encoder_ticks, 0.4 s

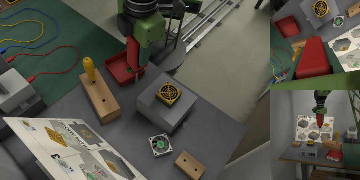R joints -4 28 93 -1 58 49, 842 54 1087, 1 -1 -100, 71 71 0, 41. Torso joints 560. Camera 1173 131 1472, -52 -13 -85, -26 96 1
2002,2366,3110,2042,2712,2610,41,560

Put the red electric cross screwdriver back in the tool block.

2068,2398,3100,2039,2684,2546,32,560
